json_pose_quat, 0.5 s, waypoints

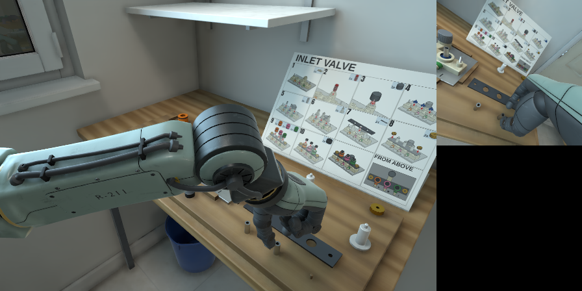R 133 -485 73, 0 0 -100, 45 -89 0, 11, tips 20 35 149, 21 77 150, 8 52 90, -13 49 80. Base. Camera -176 -351 448, 85 -8 -52, -11 -99 -2
{"arm": {"position": [0.133, -0.485, 0.073], "rotation": [0.000, -0.973, -0.231, -0.002], "gripper": 0.011, "thumb": [0.020, 0.035, 0.149], "index": [0.021, 0.077, 0.150], "middle": [0.008, 0.052, 0.090], "ring": [-0.013, 0.049, 0.080]}, "base": [0.000, 0.000, 0.000]}

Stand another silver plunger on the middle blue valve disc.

{"arm": {"position": [0.133, -0.485, 0.050], "rotation": [0.001, -0.973, -0.231, -0.001], "gripper": 0.010, "thumb": [0.020, 0.037, 0.149]}}
